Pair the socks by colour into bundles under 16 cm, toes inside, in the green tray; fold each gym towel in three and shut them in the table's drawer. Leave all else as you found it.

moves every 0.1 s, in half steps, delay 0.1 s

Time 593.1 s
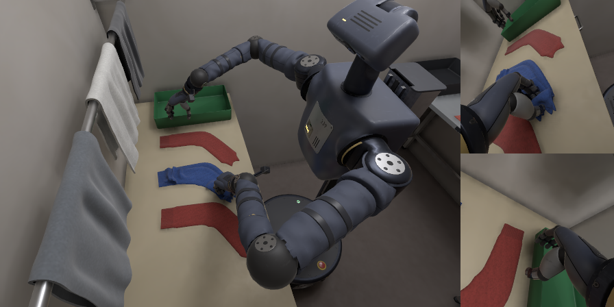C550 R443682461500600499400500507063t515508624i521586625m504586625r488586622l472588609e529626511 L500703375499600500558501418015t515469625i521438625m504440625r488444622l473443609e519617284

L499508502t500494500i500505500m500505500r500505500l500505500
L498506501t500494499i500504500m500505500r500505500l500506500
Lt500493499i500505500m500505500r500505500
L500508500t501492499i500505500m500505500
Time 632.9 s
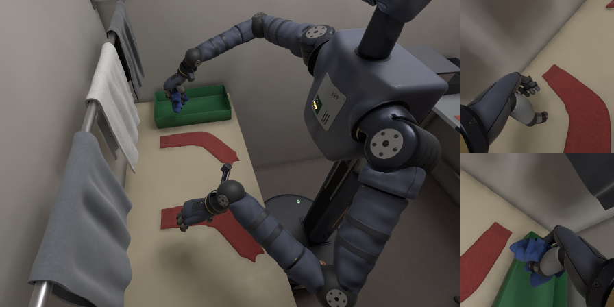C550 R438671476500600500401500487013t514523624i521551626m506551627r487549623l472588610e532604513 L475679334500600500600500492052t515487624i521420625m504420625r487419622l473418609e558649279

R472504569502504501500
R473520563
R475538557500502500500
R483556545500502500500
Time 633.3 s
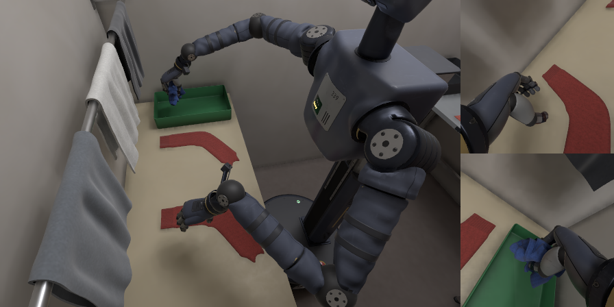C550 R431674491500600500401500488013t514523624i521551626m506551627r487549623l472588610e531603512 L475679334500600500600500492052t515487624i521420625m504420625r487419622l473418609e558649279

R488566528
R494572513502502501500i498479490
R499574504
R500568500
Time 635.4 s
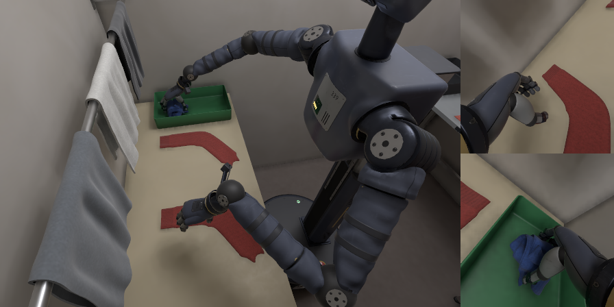C550 R429701497500600501401500490092t515493624i521600625m504599625r487595623l473596607e524617504 L475679334500600500600500492052t515487624i521420625m504420625r487419622l473418609e558649279

hold
hold
Rl500503499
hold
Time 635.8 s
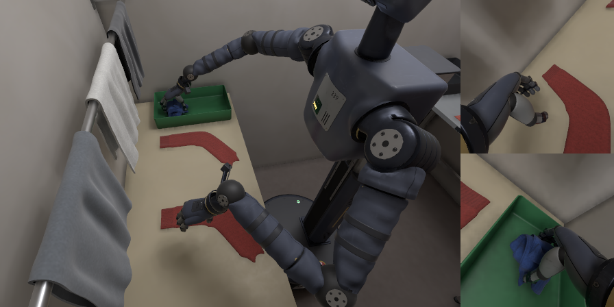C550 R429701497500600501401500490089t515495624i521599625m504599625r487599622l472596606e524617504 L475679334500600500600500492052t515487624i521420625m504420625r487419622l473418609e558649279

R500498500
hold
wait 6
R500498500
R500494500
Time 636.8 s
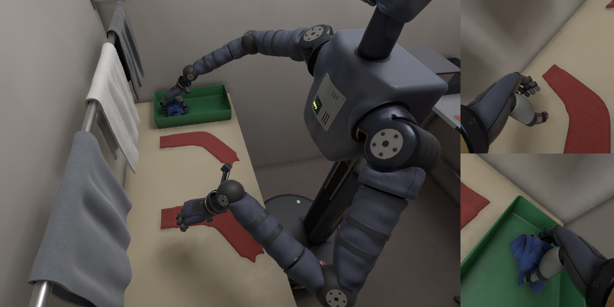C550 R429700497500600501401500490089t515495624i521599625m504599625r487599622l472599605e524617504 L475679334500600500600500492052t515487624i521420625m504420625r487419622l473418609e558649279

R500490500
R502484499
R502474499
R501464498e505476512
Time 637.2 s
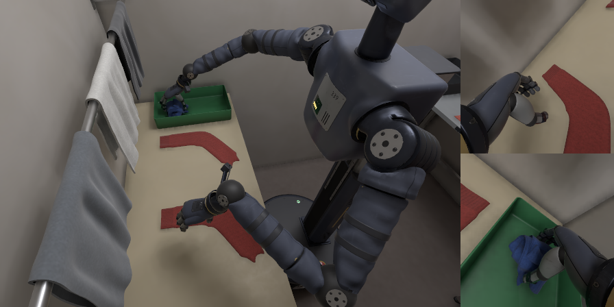C550 R429698497500600501401500490089t515495624i521599625m504599625r487599622l472599605e525616505 L475679334500600500600500492052t515487624i521420625m504420625r487419622l473418609e558649279

R501458498e509474513
R502458499e509476513
R504458499
R504456495
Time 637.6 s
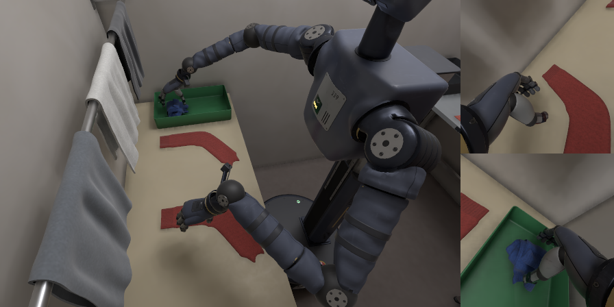C550 R430690497500600501401500490089t515495624i521599625m504599625r487599622l472599605e526610508 L475679333500600500600500493052t515487624i521420625m504420625r487419622l473418609e558649279

R502458492498500499500
R504460487
R506460485
R505464483
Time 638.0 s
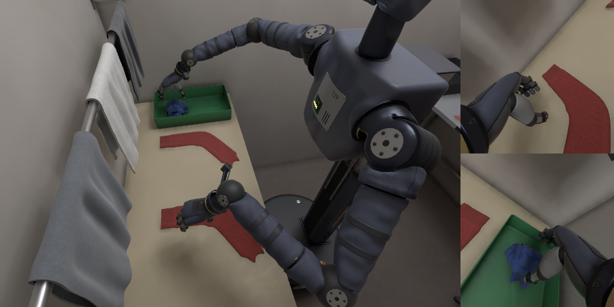C550 R430681495500600500401500490089t515495624i521599625m504599625r487599622l472599605e529606510 L475679334500600500600500492052t515487624i521420625m504420625r487419622l473418609e558649279

R505470483
R504478487
R502486492
R501492496
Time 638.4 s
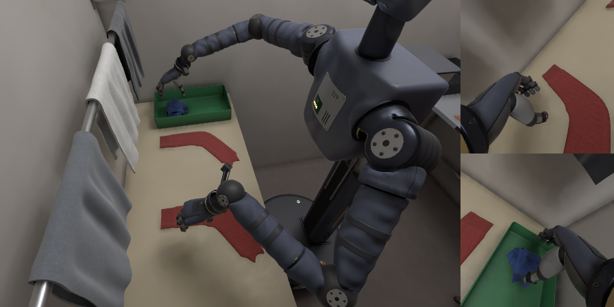C550 R431674491500600500401500490089t515495624i521599625m504599625r487599622l472599605e530604512 L475679334500600500600500492052t515487624i521420625m504420625r487419622l473418609e558649279

hold
hold
hold
Le506518514
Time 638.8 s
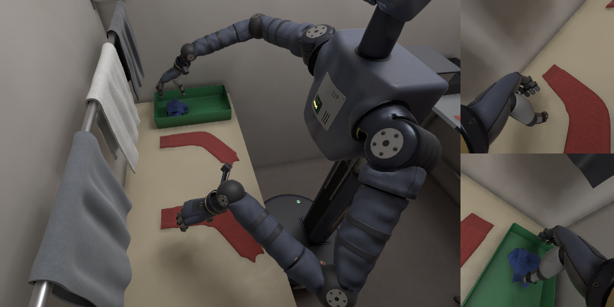C550 R432673491500600500401500490089t515495624i521599625m504599625r487599622l472599605e530604512 L475679334500600500600500492052t515487624i521420625m504420625r487419622l473418609e558649279

Le516540538
Le521552556
Le520552566
Le519550572
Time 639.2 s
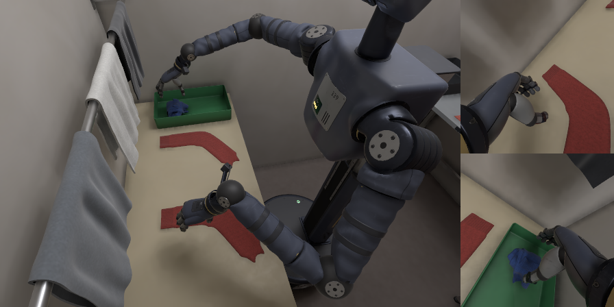C550 R432673491500600500401500490089t515495624i521599625m504599625r487599622l472599605e531604512 L475679334500600501600500492052t515487624i521420625m504420625r487419622l473418609e561656286

Le518544576
Le516538582
Le513534585
Le510528588
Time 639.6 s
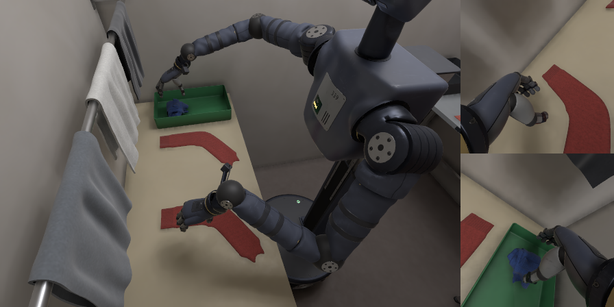C550 R432673491500600500401500490089t515495624i521599625m504599625r487599622l472599605e531604512 L475679333500600501600500492052t515487624i521420625m504420625r487419622l473418609e565666303

Le507522590
Le503512570
hold
hold
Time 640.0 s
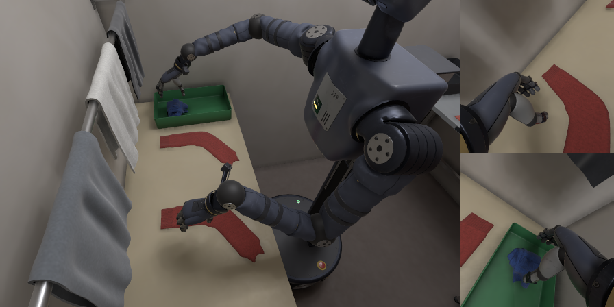C550 R432673491500600500401500490089t515495624i521599625m504599625r487599622l472599605e531604512 L475679334500600501600500492052t515487624i521420625m504420625r487419622l473418609e567671321

hold
hold
R501500490t500503500i500498500m500499500r500498500 L507502498t500497500i500502500m500502500r500502500l500503500
R502500478t500511500i500489500m500490500r500490500l500494503 L514502496500504500500t500495500m500501500r500504500l500504500e513500477
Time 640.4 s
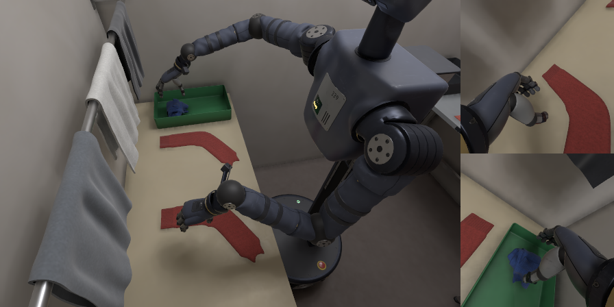C550 R432673491500600500401500490089t515495624i521599625m504598625r487599622l472599605e530604512 L475679333500600500600500492052t515486624i521420625m504420625r487419622l473418609e567671321

R504500457500498500500t500513500i500488500m500488500r500488500l500492503 L526506491500508500500t501483498i500508499m500504499e524498453
R503498438t500512500i500488500m500488500r500488500l500491503 L537510486500512500500t500496500i500502500m500501500e535496437
R504498422500498500500t500512500i500488500m500488500r500488500l500490502 L547510482500516500500t501487497i500508499m500506499e544494434
R504498414500498500500t500512500i500488500m500488500r500488500l500485501 L551512481500518500500t499507501i500499501m500501501e551494446
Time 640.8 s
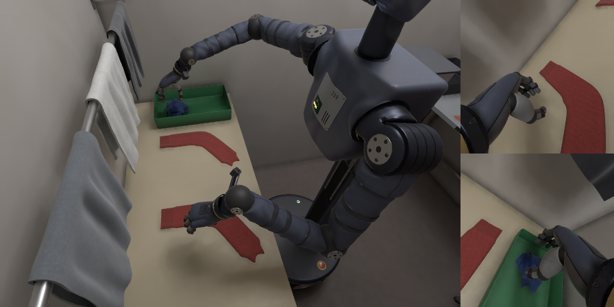C550 R432673480500600500401500489060t515509624i521584625m504585626r488585622l472589609e529604511 L481681331500600500599500485037t516476624i521425625m504423625r487423622l473421609e572670312

R507500412500498500500t500503500i500499500m500499500r500495500l500492500 L553512484500518500500i500498500
R507500412500498500500t501514498i500493499m500497499r500495500l500494500 L550510485502518499500
R507500412500498500500t500502500i500496500m500496500e469506477 L546510484501518498500m500499500
R505500410500498500500t500502500e468504474 L542512485500518500500
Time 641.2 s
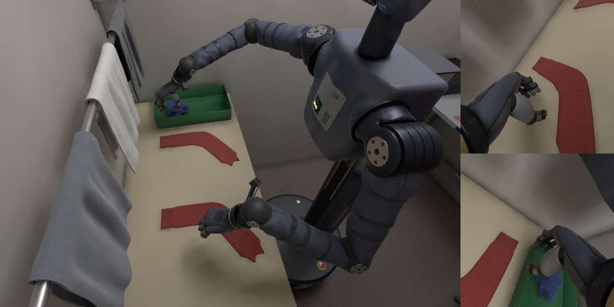C550 R434673460500600500401500487039t516522624i521574625m504578625r488575622l472577609e524607507 L493683328500600500596500471042t515481625i521424625m504424626r487423622l473421609e584669302

R505500410500496500500t500503500i500498500m500499500l500499500 L539512486500520500500
R507500412t501517496i500491498m500497498 L537510488500520500500
R507500412t500498500i500501500m500499500 L534510491500518500500
R507500412500498500500 L528510491500516500500
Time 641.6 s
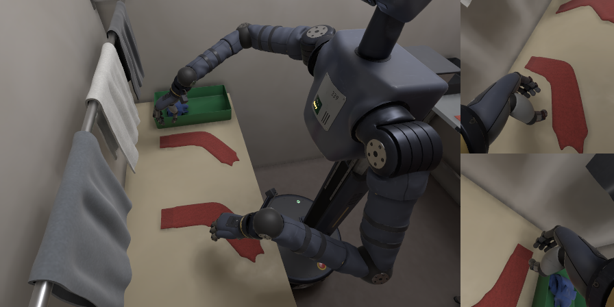C550 R435673441500600500401500485024t516531622i521568624m504573624r488574622l472576610e517609501 L501686325500600500591500458043t515482625i521424625m504424626r487423622l473421609e593666296

R509502411t499490502i500505501 L523510492501514498500
R509504411500498500500e462508452 L523508494501510498500
R507506412e463510448 L520508495500506500500
R506506414e466516444 L520508495500506500500
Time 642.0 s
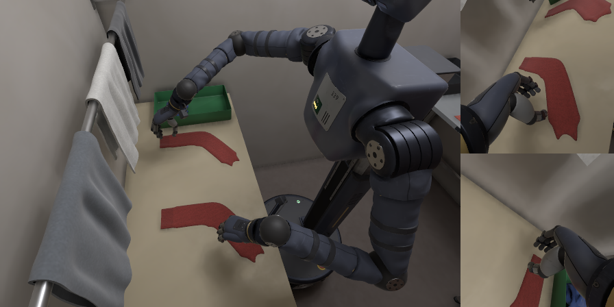C550 R436674421500600500401500484037t515521624i521573625m504573625r488574622l472576610e509612491 L507688323500600500586500449043t515482625i521424625m504424626r487423622l473421609e599663291

R509510413e467516441 L518508495500506500500
R509512413500498500500 L518510497500506500500
R507516412 L518508497500506500500
R508518415 L516508496500506500500
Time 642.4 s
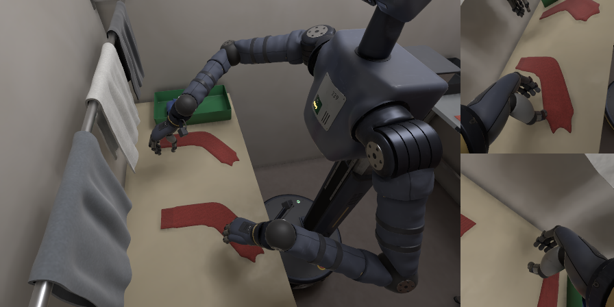C550 R438676401500600501401500483038t515521624i521573625m504573625r488574622l472576610e502615478 L511690323500600500584500445043t515482625i521424625m504424626r487423622l473421609e603662290

R508520415500498500500 L514508496500506500500
R508524415 L516508496500506500500
R508524415e486514427 L513506498500506500500
R509524417e490512426 L511506499500506500500
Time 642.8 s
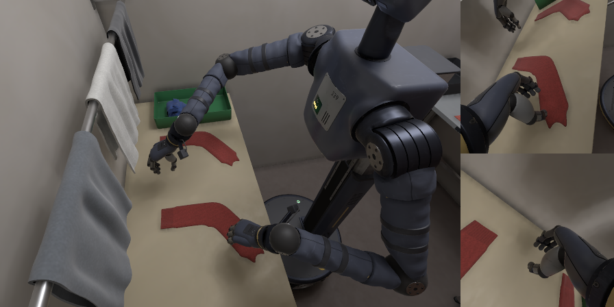C550 R440681382500600500402500482038t515521624i521573625m504573625r488574622l472576610e497621462 L514691322500600500581500441043t515482625i521424625m504424626r487423622l473421609e607660288

R509526417e495516424 L511506499500506500500
R509530417500498500500e500518421 L509506498500506500500
R509530417e505516418 L507506498500506500500
R509528419e511514420 L507506498500506500500
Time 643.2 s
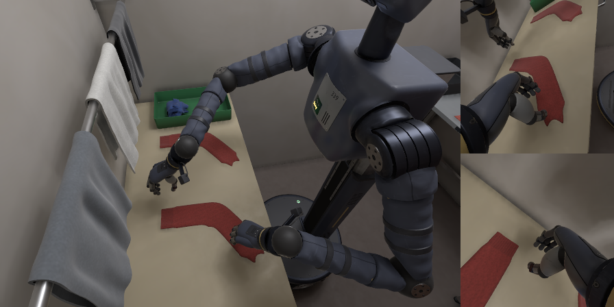C550 R442687364501600501402501482038t515521624i521573625m504573625r488574622l472576610e496624444 L516693321500600500578500438043t515482625i521424625m504424626r487423622l473421609e609658287

R508526428e513512425 L504506499501506498500
R508524438e516510436 L502504501
R505518456e512504451 L502502501500502500500
R503510476e508502473
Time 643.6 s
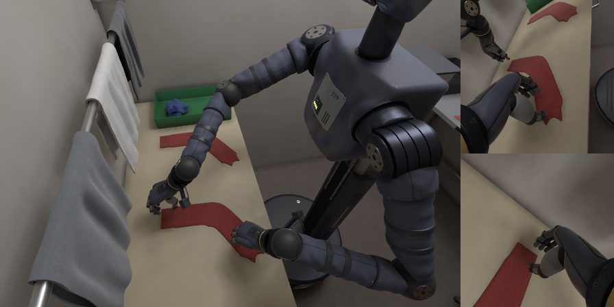C550 R444693348501600501402501481038t515521624i521573625m504573625r488574622l472576610e499626427 L517694321500600500576500435043t515482625i521424625m504424626r487423622l473421609e609657286

R501502490 L499500502500502500500
hold
hold
hold
R499502502 L500502500
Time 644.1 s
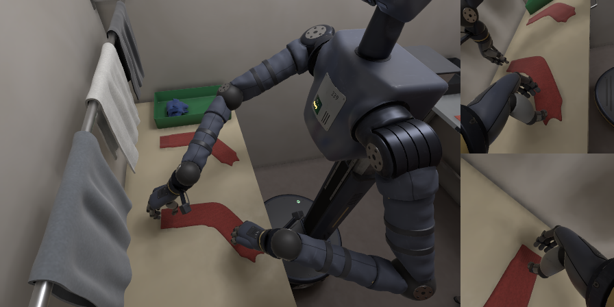C550 R444694346500600501402500481038t515521624i521573625m504573625r488574622l472576610e500627423 L517694321500600500575500434043t515482625i521424625m504424626r487423622l473421609e609657285

R499508502 L500506500
R499516502 L501514502
R502520501 L501522502
R501522502 L499524502
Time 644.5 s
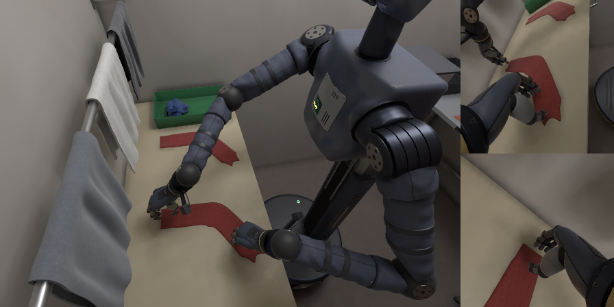C550 R444696346500600501402500481038t515521624i521573625m504573625r488574622l472576610e500628422 L517696322500600500575500434043t515482625i521424625m504424626r487423622l473421609e609658286

R501524502 L499522502
R502518501 L499516502e505506512
R500510500 L499510502
R500506500 L499508502
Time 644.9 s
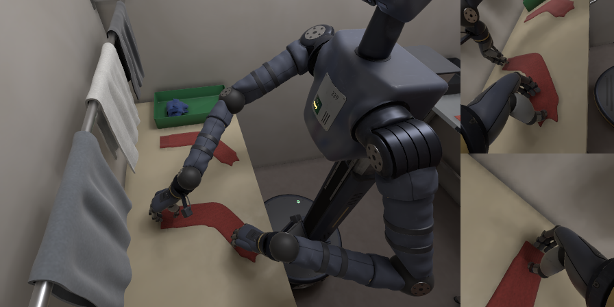C550 R444701347500600501402500481038t515521624i521573625m504573625r488574622l472576610e502630421 L517701322500600500575500434043t515482625i521424625m504424626r487423622l473421609e610659288

R500508500 L499508502
R500510500 L500508500
R499510502 L500508500
R501508502 L502508501
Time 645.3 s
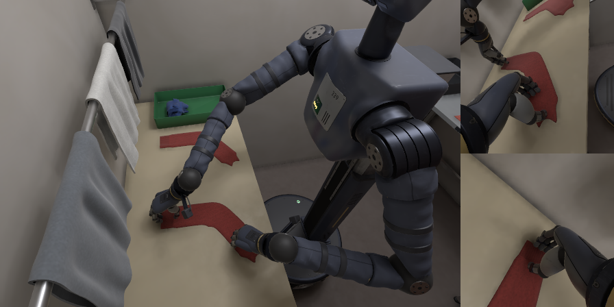C550 R444703347500600501402500481038t515521624i521573625m504573625r488574622l472576610e502630421 L517703322500600500575500434043t515482625i521424625m504424626r487423622l473421609e610659289

R502508501 L500508500
hold
L500502500
hold
hold
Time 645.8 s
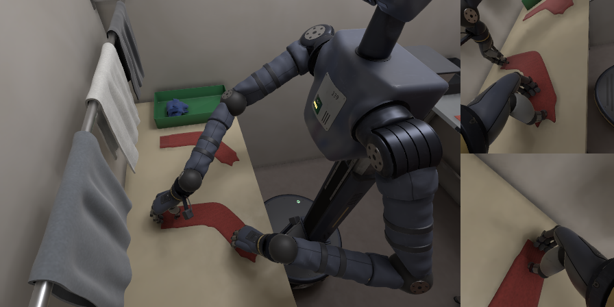C550 R444704347500600501402500481038t515521624i521573625m504573625r488574622l472576610e503631420 L517704322500600500575500434043t515482625i521424625m504424625r487423622l473421609e610659289

Rt500504500i500497500m500496500r500497500l500498500 L499502502500500500500t500496500i500503501m500504500r500504500l500504500
R502500501t500506500i500495500m500495500r500495500l500496500 L497502503t500494500i500504500m500505500r500506500l500506500
R504500501i500495500m500495500r500495500l500496500 L497502503i500505500m500505500r500506500l500506500
R506502502t500504500i500495500m500495500r500495500l500495500 L497502503t500495500i500506500m500505500r500506500l500505500
Rt500504500i500495500m500495500r500495500l500495500 L497502503t500495500m500505500r500506500l500505500
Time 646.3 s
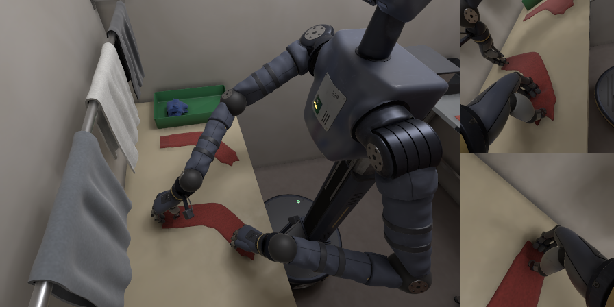C550 R444704347500600500402500481027t515526624i521568625m504568625r488569622l472572610e503631421 L516704323500600500575500434033t515477625i521429625m504429625r487430622l472428609e610659289

R504502501t500504500i500495500m500495500r500495500l500494500 L495502503t500495500i500505500m500505500r500506500l500505500
R504502501500498500500t500504500i500495500m500495500r500495500l501494500 L495502503t500495500i500506500m500505500r500506500l500505500
R504502501t500504500i500495500m500495500r500495500l501494500 L497502503t500495500i500506500m500505500r500506500l500505500
R504502501t500504500i500495500m500495500r500495500l500494500 L497502503t500495500i500506500m500505500r500506499l500505500
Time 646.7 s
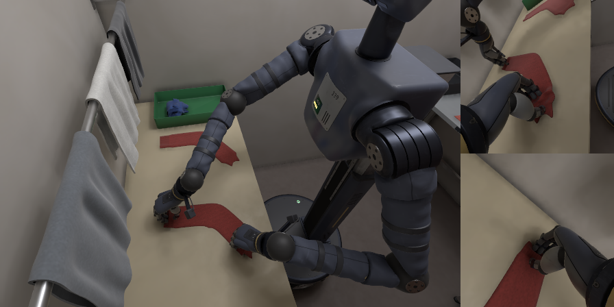C550 R445704347500600500402500481016t515530624i521562625m504561625r488562622l472564610e503632422 L515704323500600500575500434021t515471625i521435626m504435625r487437622l472434609e609660290

R504502501t500505500i500495500m500495500r500495500l500494500 L497502503t500494500i500506500m500505500r500506499l500505500
R504502501t500505500i500495500m500495500r500495500l500494500 L495504503t500494500i500506500m500505500r500506500l500505500
R504502501t499505500i500495500m500495500r500495500l500494500 L495504503t500494500i500506500m500505500l500505500
R504502501t499506500i500494500m500495500r500495500l500494500 Lt500494500i500507500m500505500r500505500l500505500
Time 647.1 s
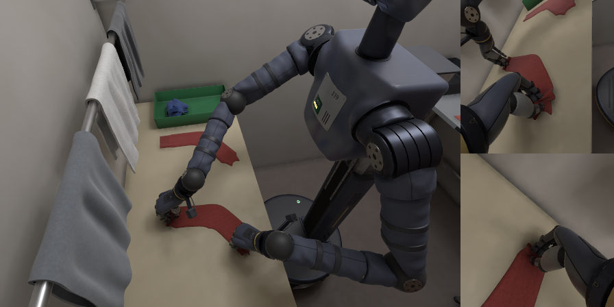C550 R446704347500600500402500481006t516535625i521556626m504555625r488556622l472557610e503632422 L514704324500600500575500434008t515465625i521442626m504442625r487445622l472441609e608661290

R504502501t500506500i500494500m500495500r500494500l500494499 L498504501t500494499i500507499m500505500r500506500l500505500
R504502501t500507499i500493498m500494499r500494500l500495499 L497504503t500493500i500508499m500505500r500506500l501505500
R504504501t500509499m500494499 L497504503t500492499i500507498m500506500l501505500
Rt500512496i499493498m501497498 L498504501t500497499m500506500l500505500
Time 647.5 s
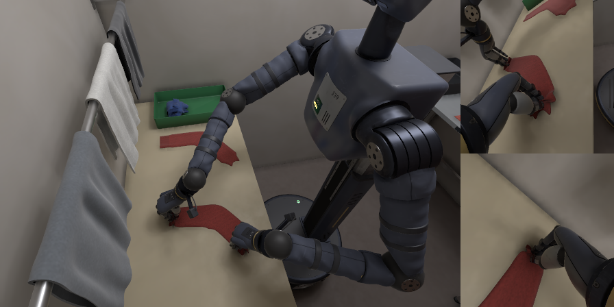C550 R447704347500600500402500480000t515536626i521550626m503551626r487549622l472549609e503632423 L514704325500600500575500434000t515462626i521448626m504447626r487452622l472447609e607661290

Rt502528489i498487494m501493496 Lt501489496m500503498l500503500
R500504500t505540480i497480490m501489494 Lt503474490i498512495m501505496
Rt506542478i497477489m501488494 Lt504461482i498519491m501508494
Lt505458479i498522490m501510495
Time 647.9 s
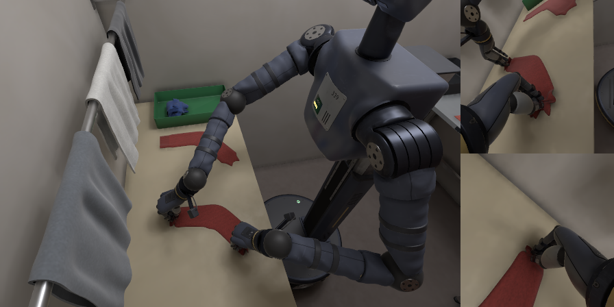C550 R448704347500600500402500480000t514539625i521551626m502550626r487547622l472549609e503632423 L513704325500600500575500434000t514461626i521448626m504449625r487453622l472451609e607661291

hold
Li499523489
hold
Lt506461479
Lm502511494
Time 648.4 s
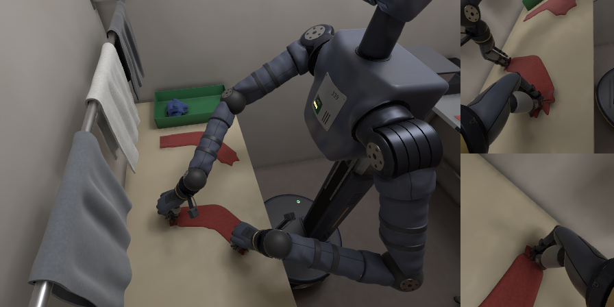C550 R448704347500600500402500480000t514539625i522550625m502550626r487547622l472549609e503632423 L513704325500600500575500434000t514457625i521447626m503449626r487453622l472451609e607661291

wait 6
R499496502 L500496500
R499486504 L499488502
R498468506 L498470506
R498452508t506540479e481476522 L497452510
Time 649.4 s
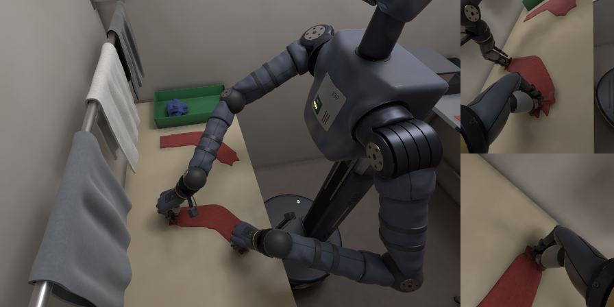C550 R448703348500600501402500481000t514540625i522549625m502550626r487547622l472549609e502632424 L513703325500600500575500434000t514457625i522447627m504448626r487453622l472451609e606661290

R496440515e479470529 L497442516
R495436524e481472536 L498438522
R496438530e481472543 L496438530
R494442534 L494440536
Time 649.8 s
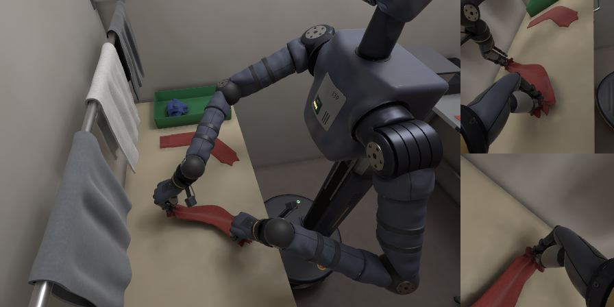C550 R447690351500600500402500481000t514540625i522550625m502550626r487547622l472549609e498626431 L513690328500600500575500434000t514457625i522447627m504448626r487453622l472451609e603661289

R495444540 L495444540
R494446544 L494446544e452516522
R494452550 L494452550
R493460554 L495458555
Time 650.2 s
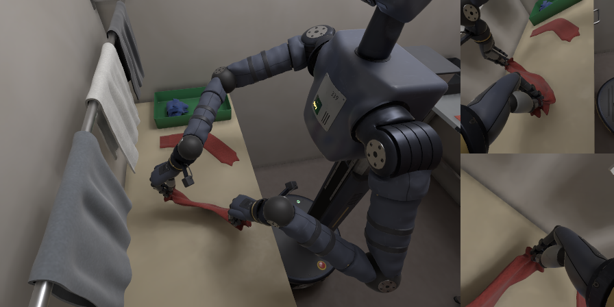C550 R446678360500600500402500481000t514540625i522550625m502550626r487547622l472549609e495621441 L511678337500600500575500434000t514457625i522447627m504448626r487453622l472451609e593664292

R491470560 L493470560
R492482564e502484559 L492480564
R491492566e506486560 L491490568
R491498568e510492559 L490496570
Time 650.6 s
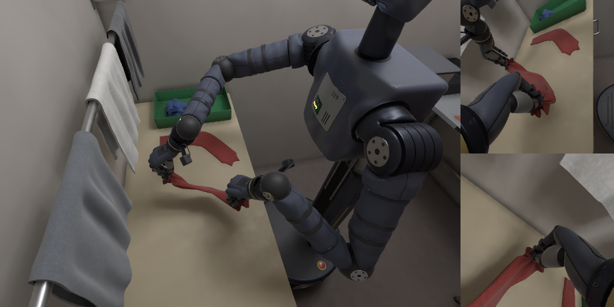C550 R444671373500600500402500481000t514540625i522550625m502550626r487547622l472549609e495617454 L510671350500600500575500434000t514457625i522447627m504448626r487453622l472451609e581668299

R491500568 L490500570502498501500
R489500568 L493500569
R489500568500498500500 L493500569
R491500568 L491500568e457496525
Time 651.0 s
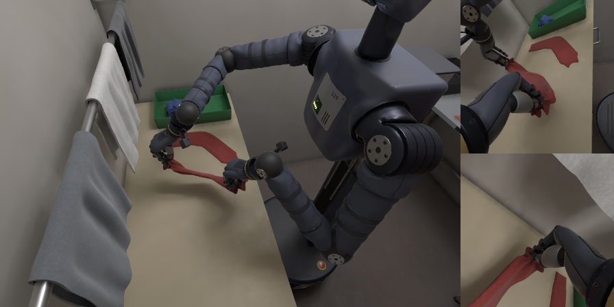C550 R442670388500600500402500481000t514540625i522550626m502550626r487547622l472549609e497616467 L508670366500600500576500435000t514457625i522447627m504448626r487453622l472451609e574670310

R491500568 L491498568e444488505
R489500566 L491500566500498500500e441484502
R489500566 L491500568e440480508
R491500566 L491500568e438478511
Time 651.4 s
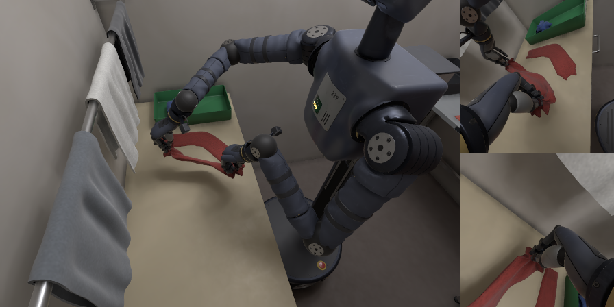C550 R439670403500600500402500480000t514540625i522550626m502550626r487547622l472549609e502614479 L506670381500600500576500435000t514457625i522447627m504448626r487453622l472451609e562668314

R491500568500498500500 L493500569e439478516
R491500568 L493500569e451482532
R489500566 L491498568e469490549
R489500566 L491498568502498501500e479494558
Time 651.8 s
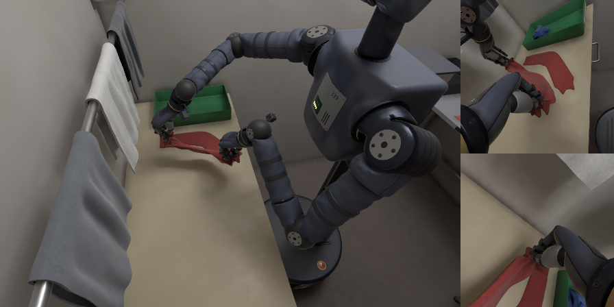C550 R437670418500600500402500479000t514540625i522550626m502550626r487547622l472549609e508612489 L503670397500600500576500435000t514457625i522447627m504448626r487453622l472451609e550664318

R489500568 L493500569
R489500568 L493500569e471484550
R491500566 L491498568e454470537
R490500564500498500500 L491500568e446462530
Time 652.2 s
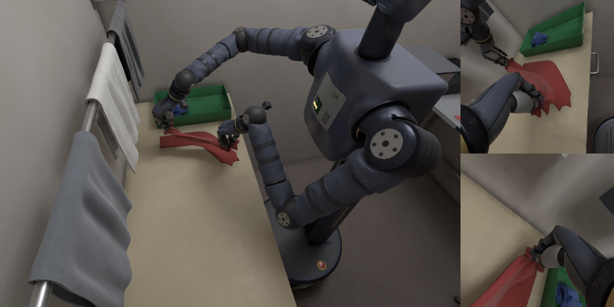C550 R435671433500600500402500479000t514540625i522550626m502550626r487547622l472549609e513610497 L501670412500600500577500436000t514457625i522447627m504448626r487453622l472451609e544662331

R489500566 L491500568e447456533
R489500566 L491500566e450454536
R491500560 L493498560e458458536
R492500550 L494498550500498500500e470464533
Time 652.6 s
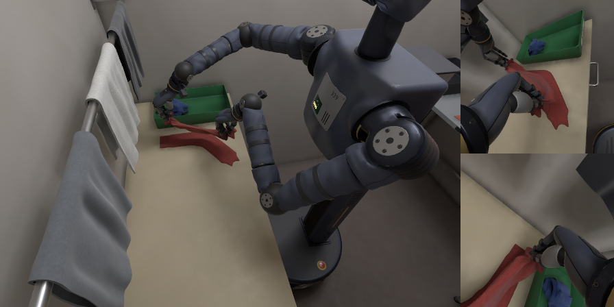C550 R432671448500600500402500478000t514540625i522550626m502550626r487547622l472549609e518608502 L499671427500600500577500436000t514457625i522447627m504448626r487453622l472451609e532652338

R494498534 L496500534e479472523
R499500518 L498500520e486482513
R500500508 L500498508502500501500e493492504
hold
